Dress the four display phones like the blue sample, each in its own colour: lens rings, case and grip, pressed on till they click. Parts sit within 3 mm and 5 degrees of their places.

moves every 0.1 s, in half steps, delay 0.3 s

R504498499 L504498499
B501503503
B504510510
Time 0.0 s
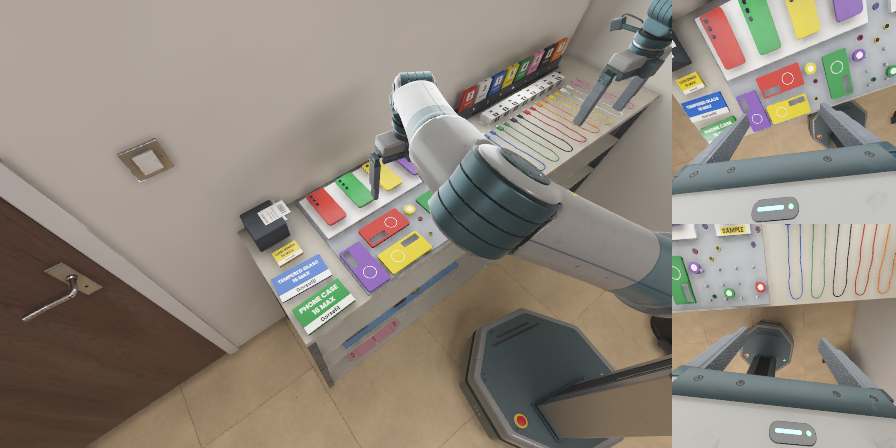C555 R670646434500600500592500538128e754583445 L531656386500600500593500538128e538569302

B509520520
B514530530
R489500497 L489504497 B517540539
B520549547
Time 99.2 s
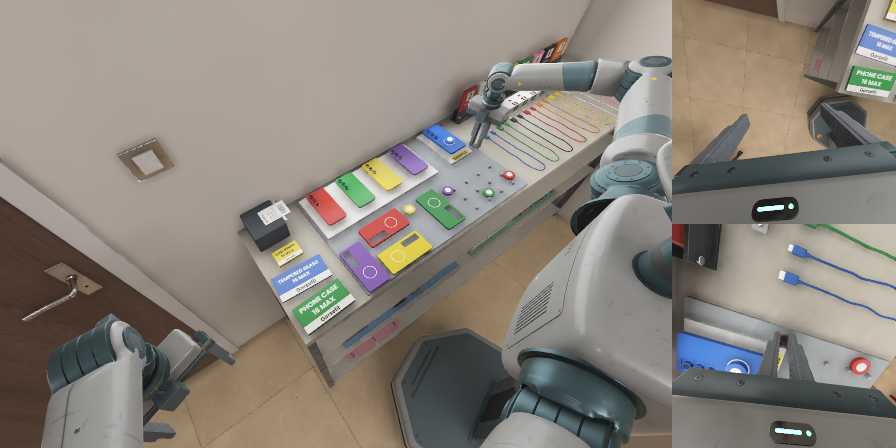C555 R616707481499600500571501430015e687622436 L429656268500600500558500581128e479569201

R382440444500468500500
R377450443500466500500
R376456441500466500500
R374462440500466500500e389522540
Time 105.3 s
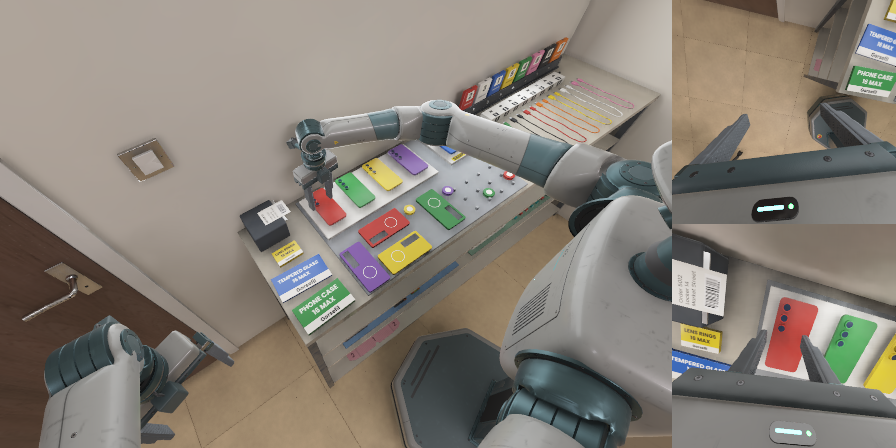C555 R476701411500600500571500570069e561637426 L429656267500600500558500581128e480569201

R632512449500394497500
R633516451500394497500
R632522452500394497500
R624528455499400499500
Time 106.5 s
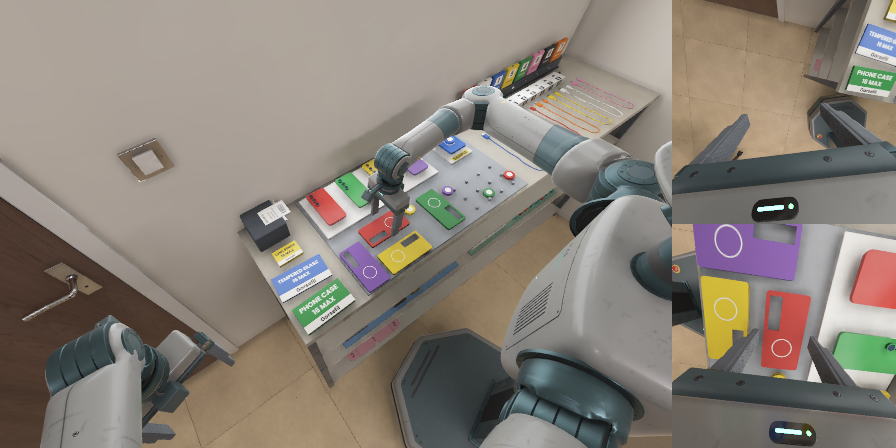C555 R525708393500600501444499583089e594642444 L429656267500600500558500581128e479569201

hold
hold
R501500501
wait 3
R501512501e499492501
R501526501e499490501
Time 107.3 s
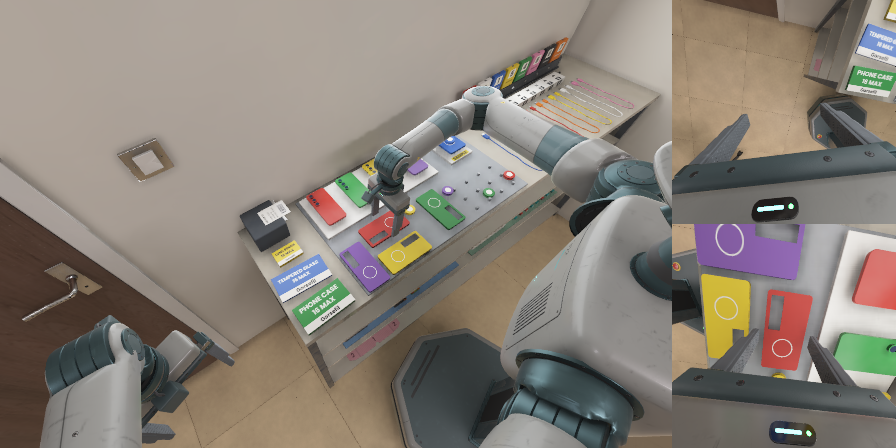C555 R525708393500600501443500582089e594642444 L429656267500600500558500581128e479569201

R501532501e499492501
R501528501e497496500
R501518501499500501500
hold
hold
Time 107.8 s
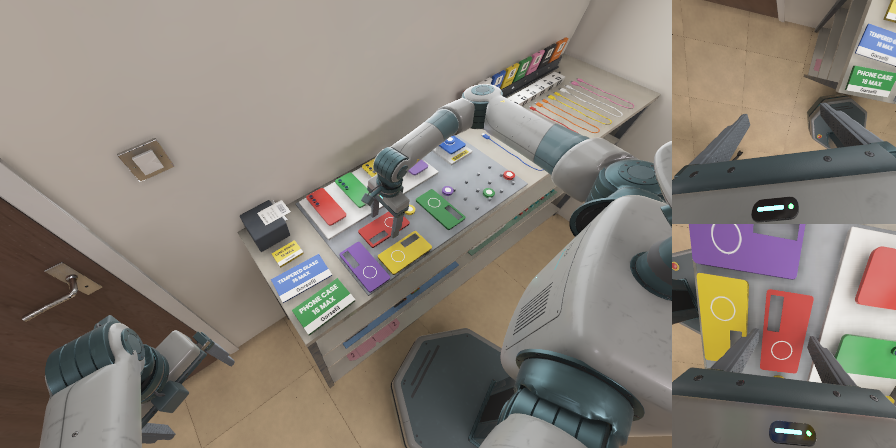C555 R525712394500600500443500582089e593641444 L429656267500600500558500581128e479569201

R503500500500500500478
hold
hold
hold
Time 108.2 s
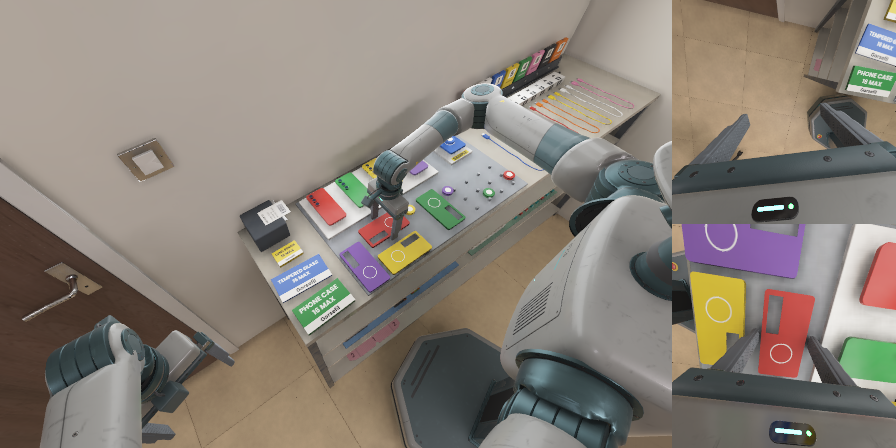C555 R525714394500600500443500582086e594641444 L429656267500600500558500581128e479569201

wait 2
R501478499500502500500
R494456503500508500500
R468434513500532500500
R438426527500560500500
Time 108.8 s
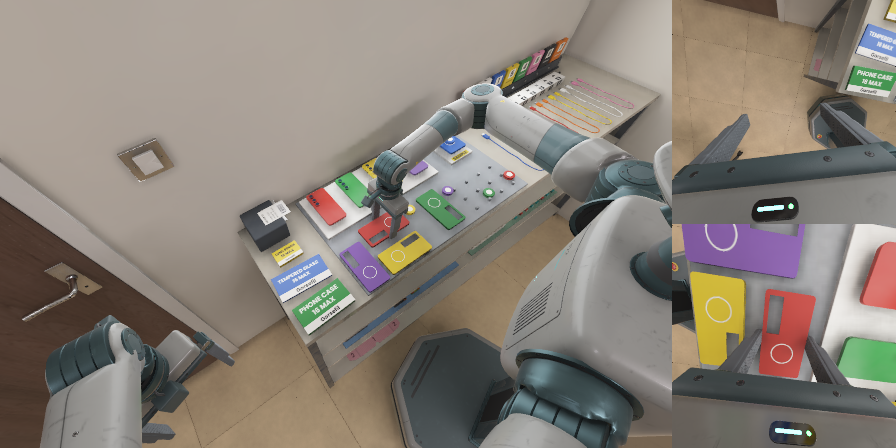C555 R525714394500600500443500582077e594641444 L429656267500600500558500581128e479569201

R412436537500586500500
R398450543500600500500
R390466544500606500500
R389476546501608501500
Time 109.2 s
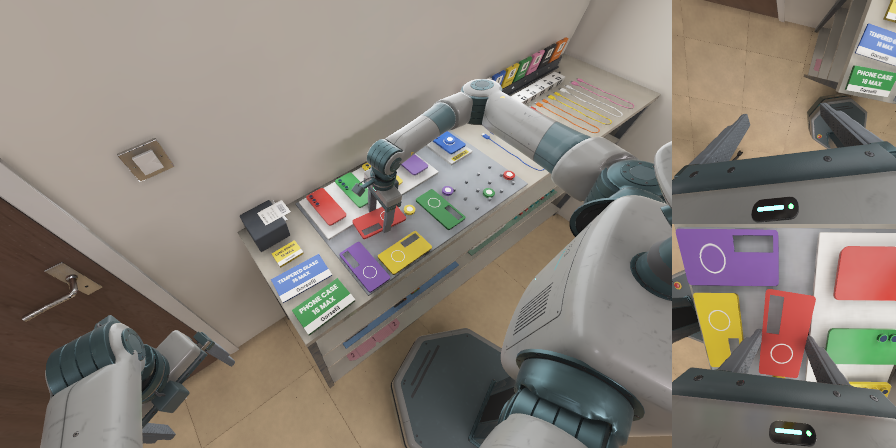C555 R519705396500600500460500592077e591637444 L429656267500600500558500581128e479569201

R389484546501608501500
R390492544501608501500
R392502546501608501500
R396510544503602503500
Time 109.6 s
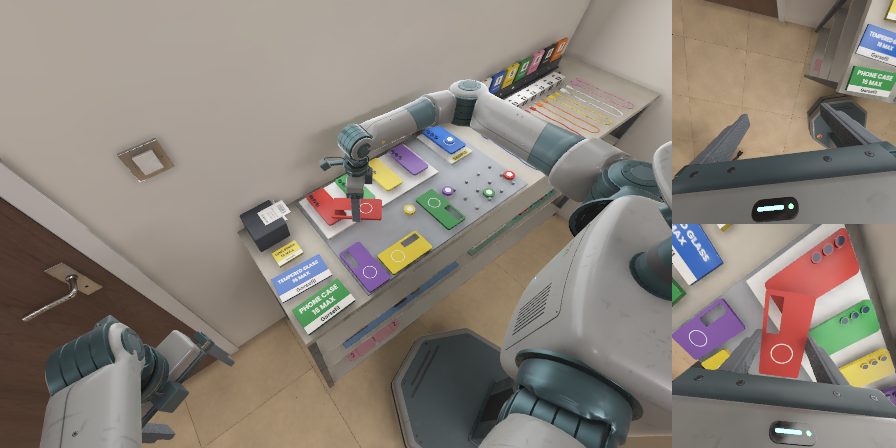C555 R502699403501600499517500598077e580634439 L429656267500600500558500581128e479569201

R416520536503584503500
R441524527503560503500
R468520516501534501500
R489510509501516501500
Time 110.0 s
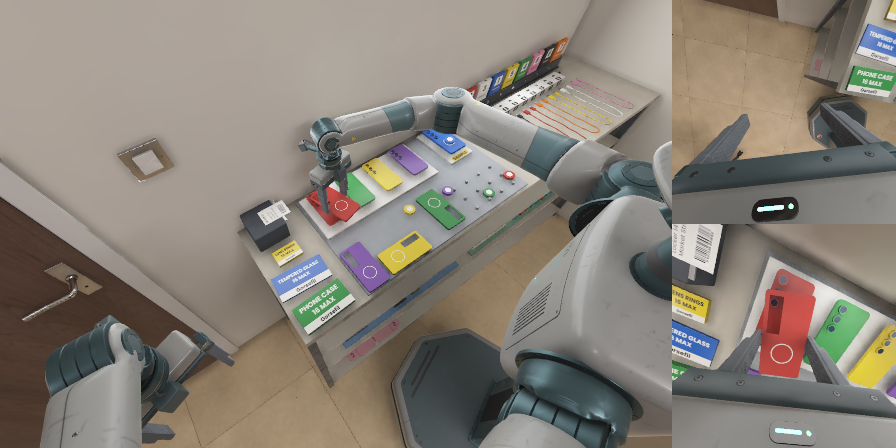C555 R484700410501600499569500573077e568634432 L429656267500600500558500581128e480569201

R497502503
hold
hold
hold
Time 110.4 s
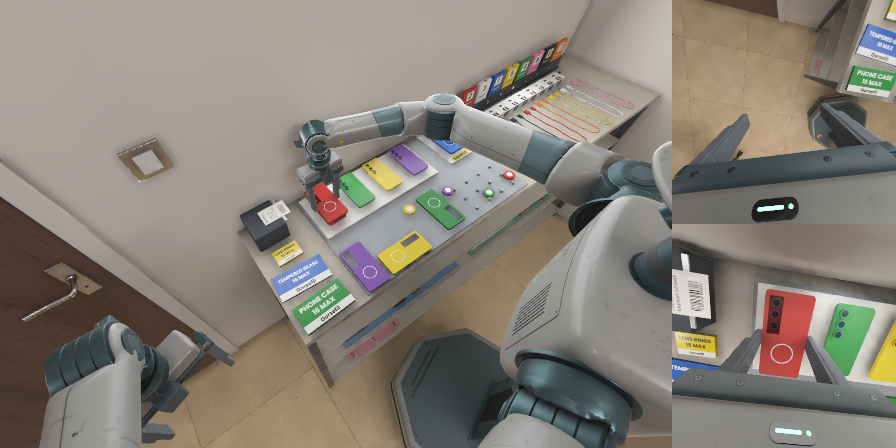C555 R478703413500600500582500557077e562635427 L429656267500600500558500581128e480569201

R503510500
R504518499
R504526499
R504526499
R503528500
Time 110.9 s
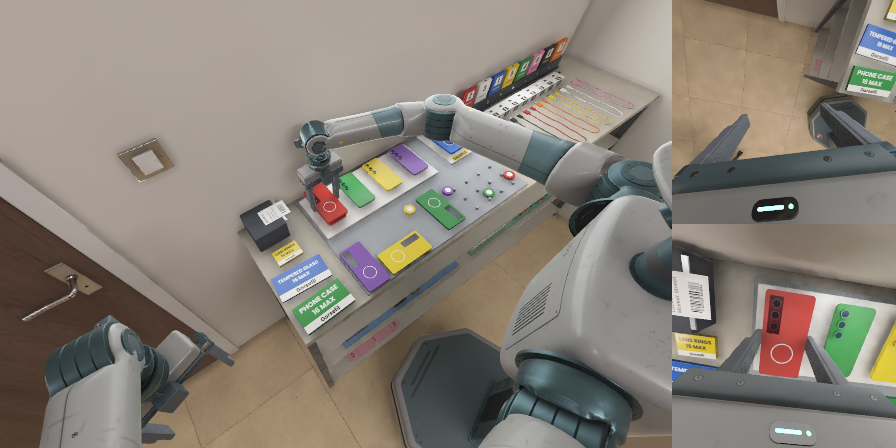C555 R478704412500600500582500557077e562636427 L429656267500600500558500581128e480569201

R503530500
R503534500
R503544500
R503548500
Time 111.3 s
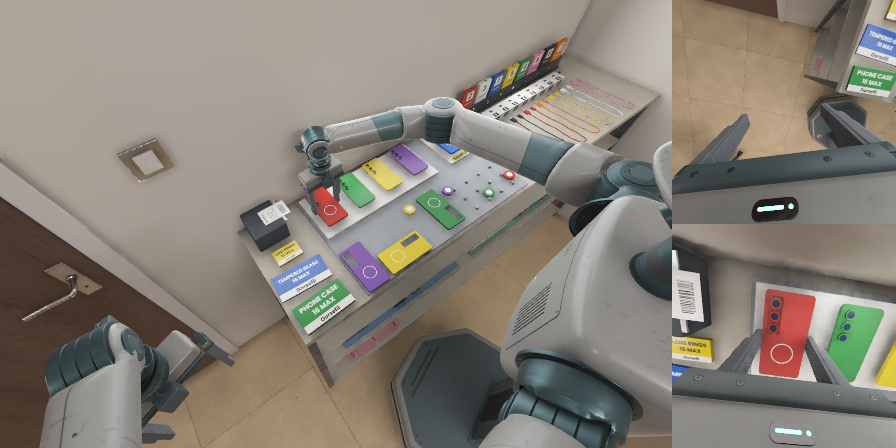C555 R478707412500600500582500557077e562637427 L429656267500600500558500581128e480569201

R503544500
R504522501
R504500501
R504494501
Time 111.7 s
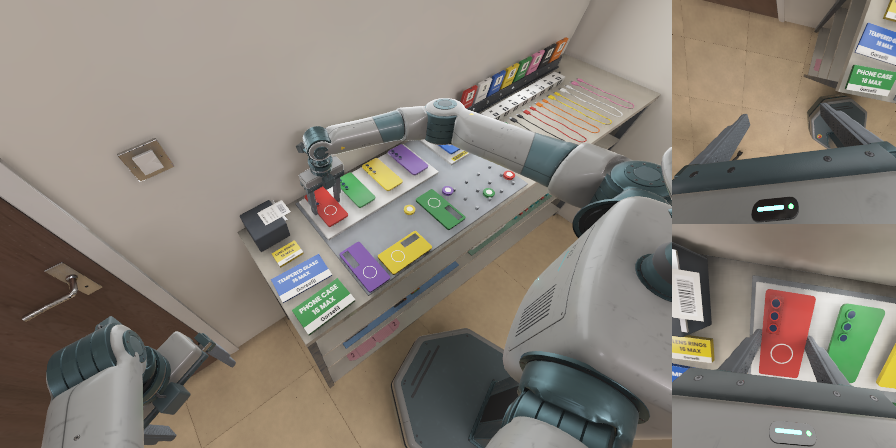C555 R478707412499600500582501557077e562638427 L430656267500600500558500581128e479569201

hold
R503494500
hold
hold
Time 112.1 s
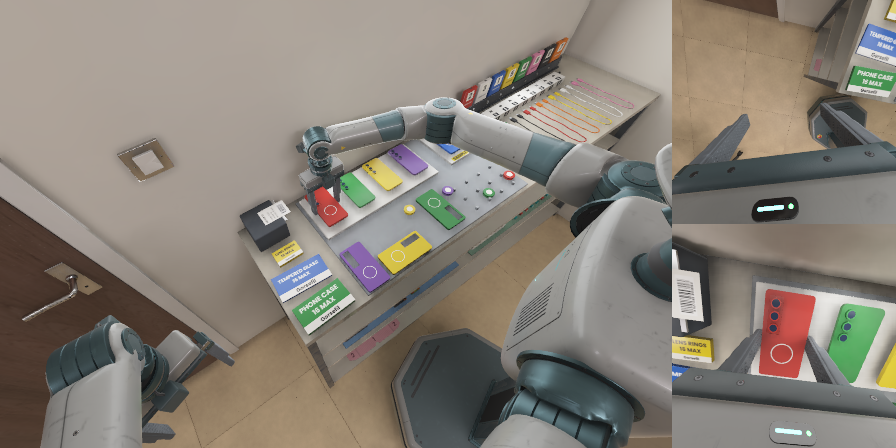C555 R478707412499600500582500557077e563638427 L429656268500600500558500581128e479569201

hold
R503496500499500499510
R503498500
hold
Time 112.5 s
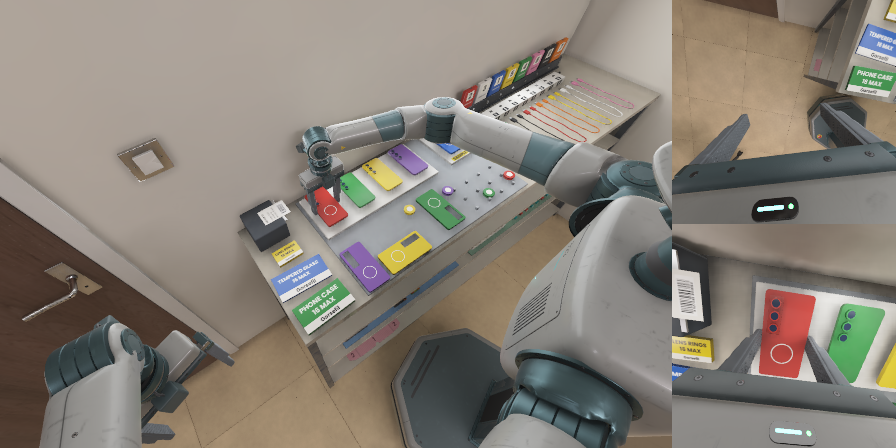C555 R478707412499600500582500557077e563638427 L429656267500600500558500581128e480569201

R503496500
R508480500500504500500
R518464501500514500500
R548460499500542500500
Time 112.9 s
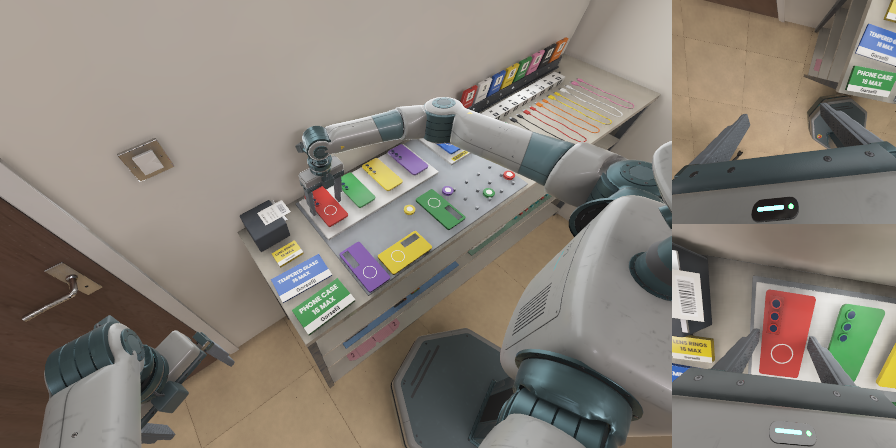C555 R478707412500600500582500557087e563637427 L429656267500600500558500581128e480569201

R579468499500570500500
R602482498500594500500
R615490499500604500500
R617496499499608499500
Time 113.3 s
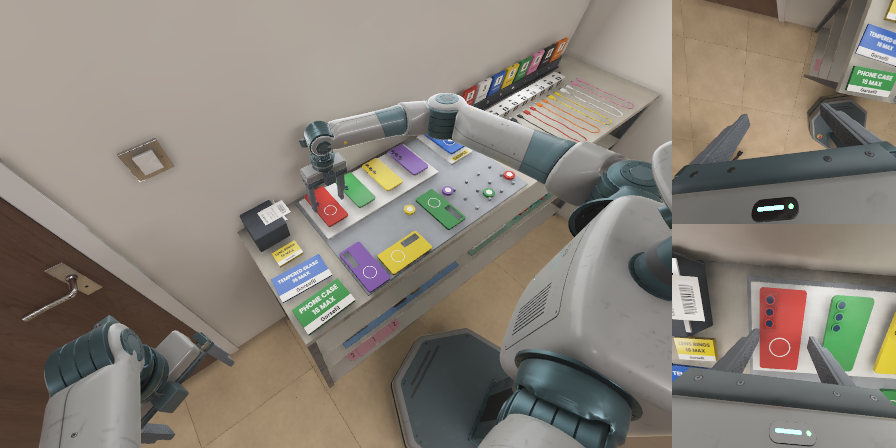C555 R483702412500600500591500541087e567635431 L429656267500600500558500581128e480569201

R617500496499608499500
R617502496499608499500
R617504496499608499500
R619504498497610500500
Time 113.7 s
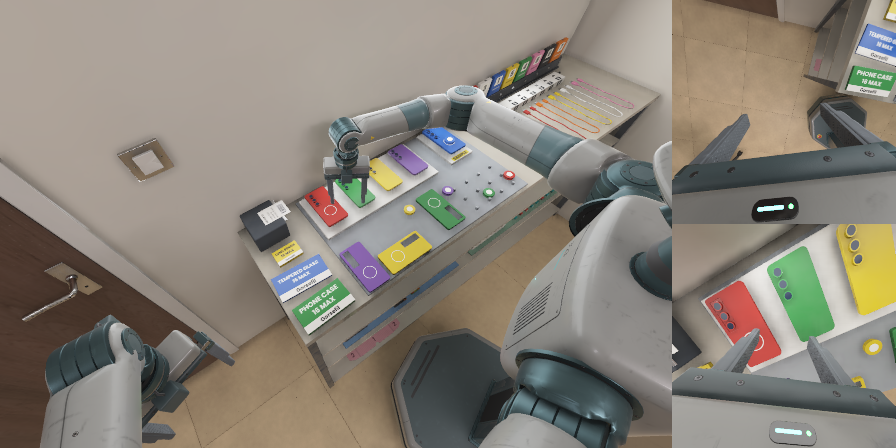C555 R501701412499600501599501485087e582637440 L429656267500600500558500581128e480569201

R619504498497610500503
R619506498499610499500
R617508496499608499500
R616508498499608499500e594506518
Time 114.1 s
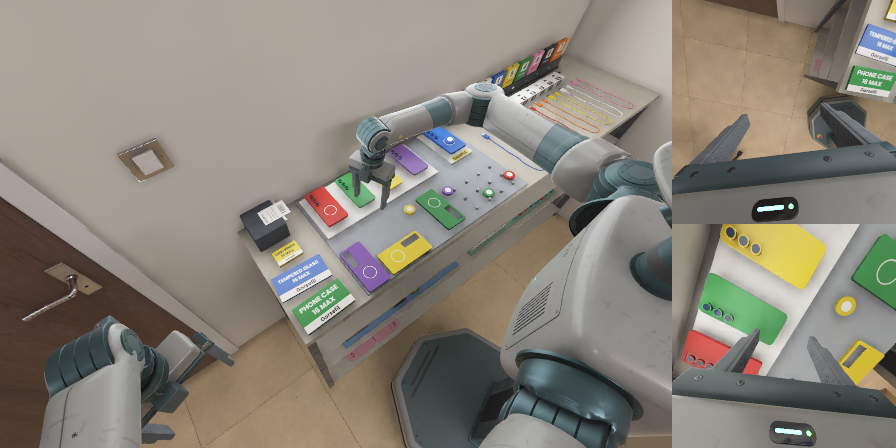C555 R517702412499600501578501437087e594639444 L429656267500600500558500581128e479569201

R616508498499608499500
R616508498499608499500
R616510498499610499500
R615510496499610499500
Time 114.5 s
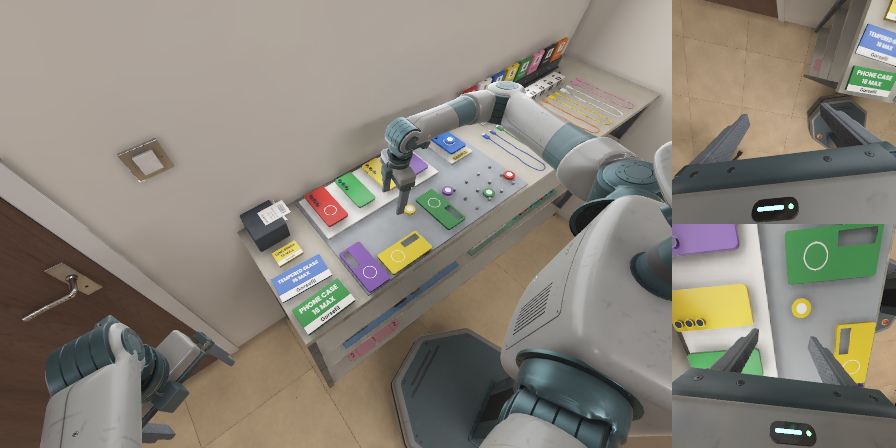C555 R535703411499600500529501404090e610642449 L429656267500600500558500581128e479569201

R615512496499608499500
R615514496499606499500
R609516497500602500500
R592516497500584500500e586488491
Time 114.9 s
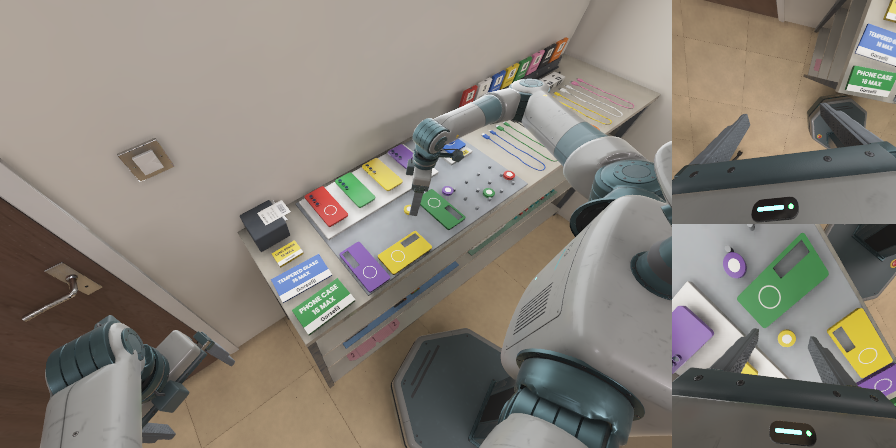C555 R555705411500600500462500407090e631642450 L429656267500600500558500581128e479569201

R568516499500564500500
R540510499499538499500
hold
R507502498
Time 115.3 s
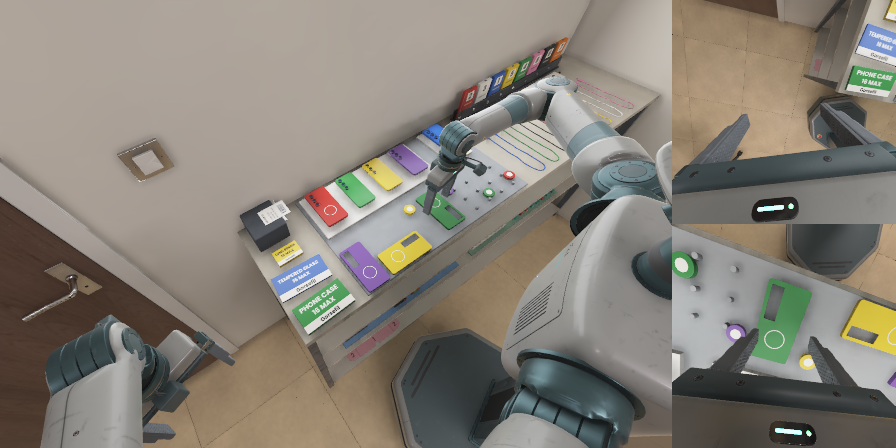C555 R570707411499600500425500434090e644642450 L429656268500600500558500581128e479569201

hold
hold
hold
hold
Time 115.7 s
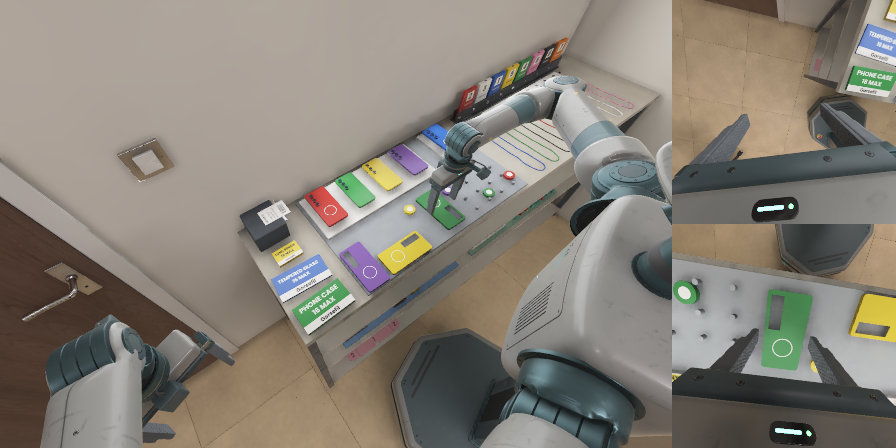C555 R573708411500600500418500443090e649641449 L429656268500600500558500581128e479569201

R501498499
R500498497
hold
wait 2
R501514499
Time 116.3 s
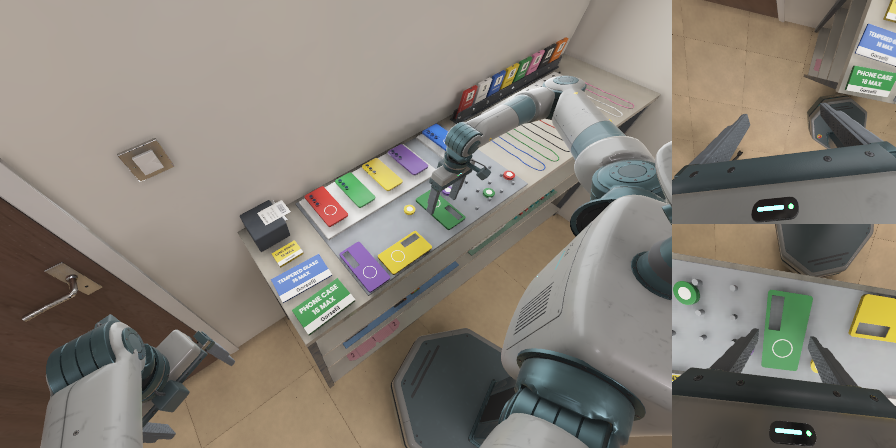C555 R573708410500600500418500443090e649641449 L429656268500600500558500581128e479569201

R503528497
R503534497
R501528499
R501516499
R501508499
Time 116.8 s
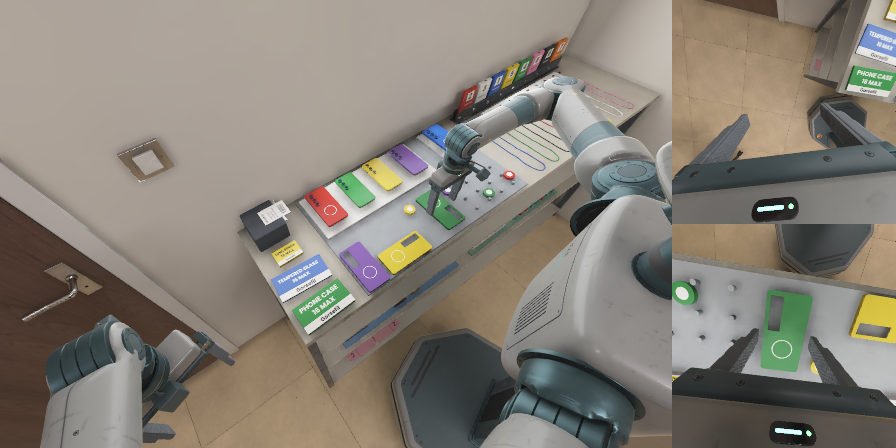C555 R573710410500600500418500443090e649641449 L429656267500600500558500581128e479569201

hold
R503500500501500501477
hold
hold
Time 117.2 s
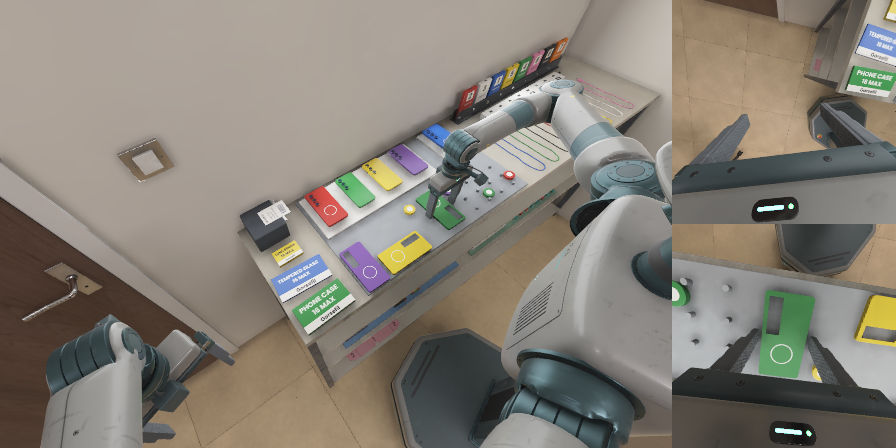C555 R573714410500600499418500443090e649643449 L429656268500600500558500581128e479569201

hold
hold
R501500499500500500500
hold
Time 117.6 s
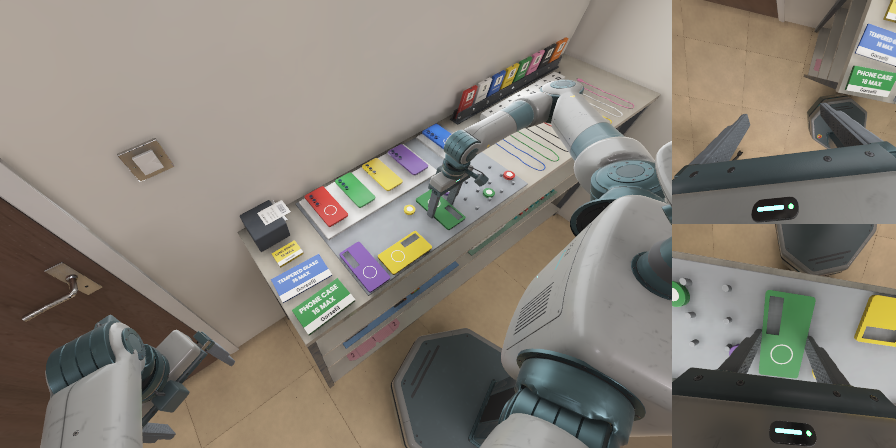C555 R573714410500600500418500443077e649643449 L429656268500600500558500581128e479569201

hold
R497480500500496500500
R492460503500488500500
R469448509500460500500
R447450515500430500500
R427460518500406500500
R418470521500396500500e421492510
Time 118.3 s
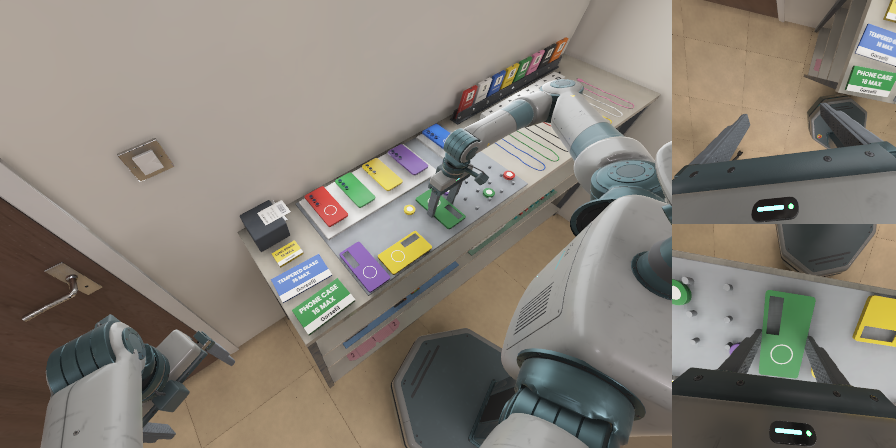C555 R572712410500600500419500441077e649642449 L429656268500600500558500581128e479569201

R418478521501392501500
R418482521501392501500
R418484521501392501500
R418486521501392501500
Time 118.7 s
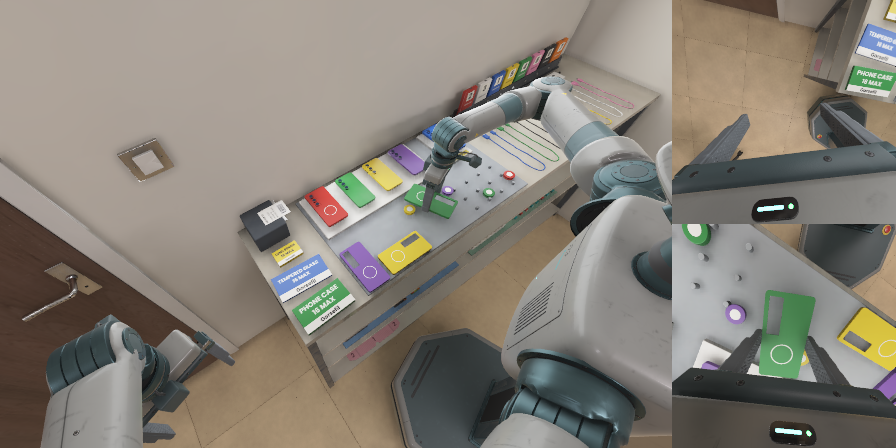C555 R561705413501600499458500409077e636641451 L429656268500600500558500581128e479569201

R417488523501392501500
R417490523501390501500
R417490523501390501500e428490494
R420492523501390501500e429488493
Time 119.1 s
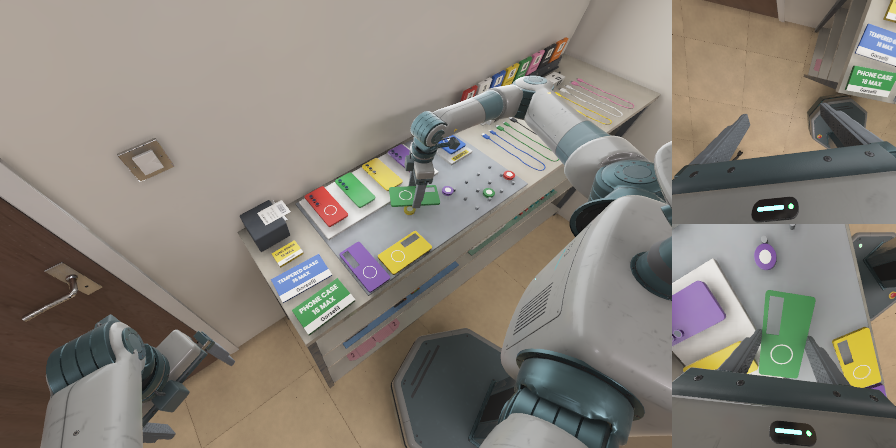C555 R548703417500600500516500401077e624640451 L429656268500600500558500581128e479569201

R420492523501392501500e426488490
R418494521500392500500e428490489
R417496523500392500500
R417496523501390501500
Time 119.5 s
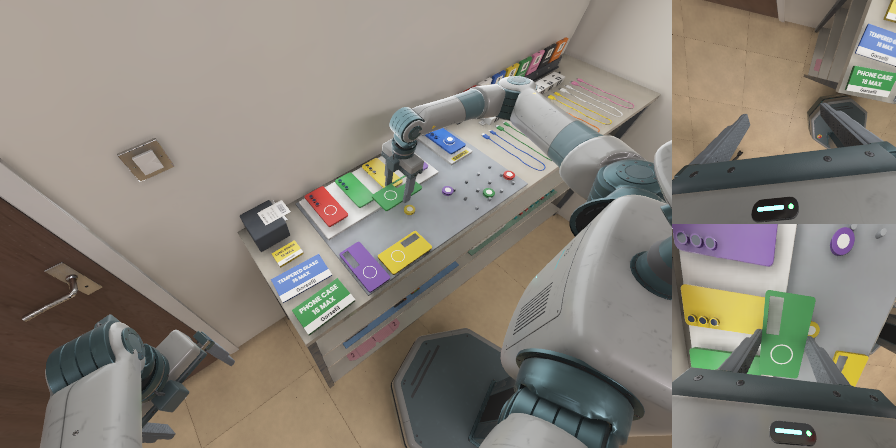C555 R534701421500600500569500428077e613639450 L429656268500600500558500581128e479569201

R418498524500390503500
R420498523500390503500
R420500523501392501500
R424502521501398501500
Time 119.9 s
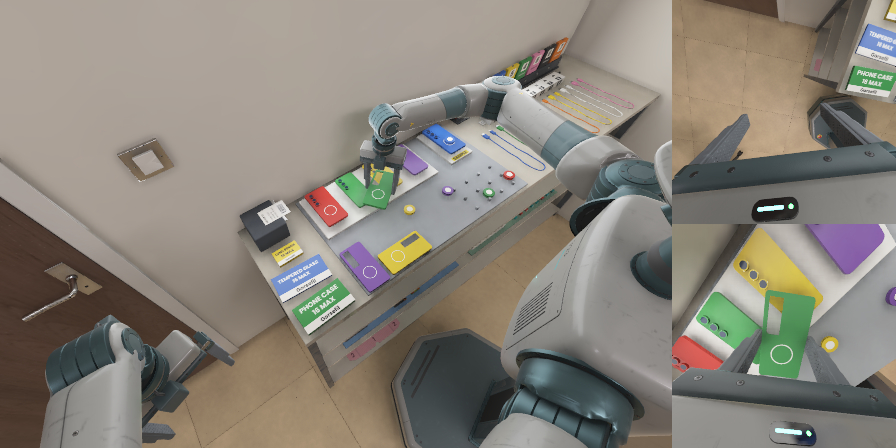C555 R522701424501600500596499472077e604637448 L429656267500600500558500581128e479569201

R437506517501416501500
R454508514501438501500
R473506508501462501500
hold
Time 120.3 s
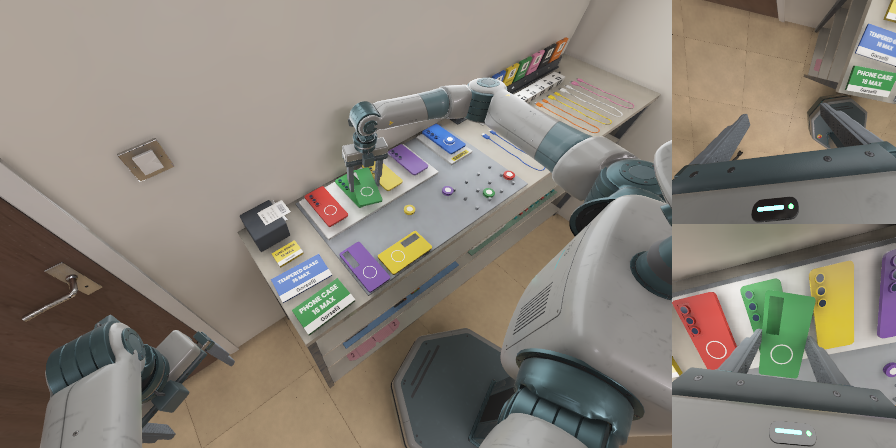C555 R509701427500600500595500531077e593636445 L429656267500600500558500581128e479569201

hold
hold
hold
R503510503
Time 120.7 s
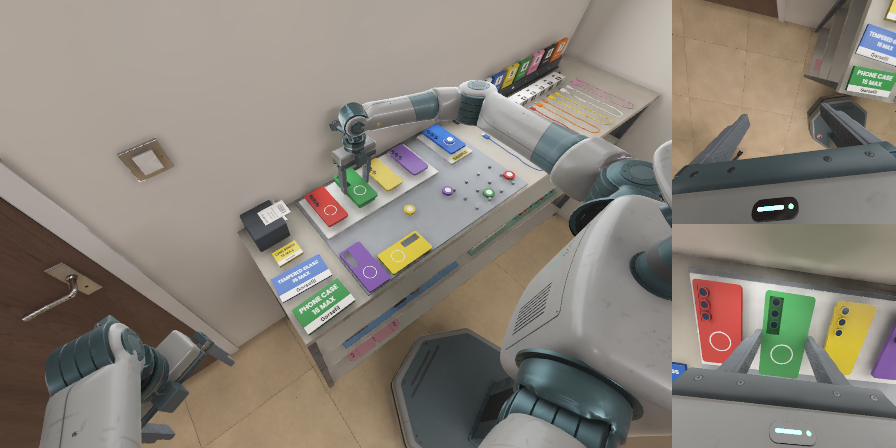C555 R503703429500600500583500556077e587636442 L429656267500600500558500581128e479569201

R501520504
R503528503
R501528501
R503528500
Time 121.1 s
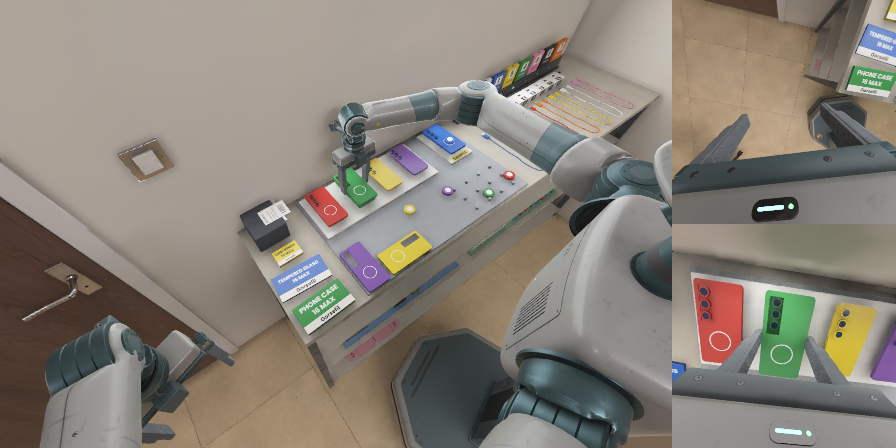C555 R503703429500600500582500557077e587636442 L429656267500600500558500581128e479569201

R503528500
R503534500500498500500
R503542500
R503546500
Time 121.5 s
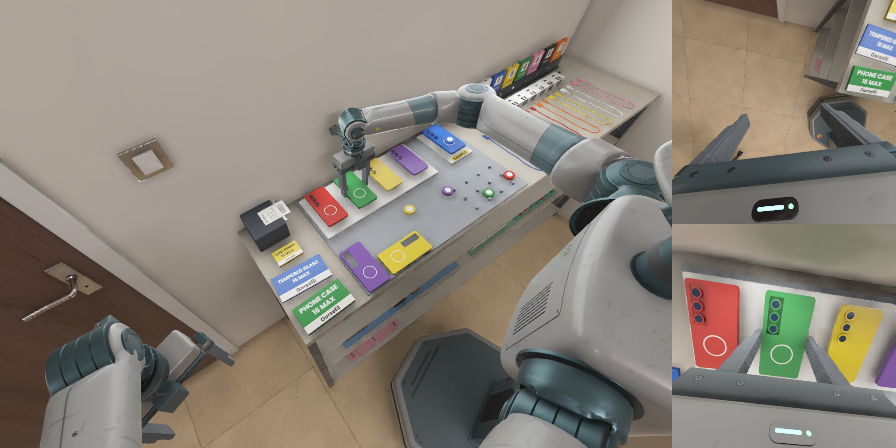C555 R503707430500600500582500557077e587638442 L429656267500600500558500581128e479569201

R503544500
R503522500
R503498500
R503494500
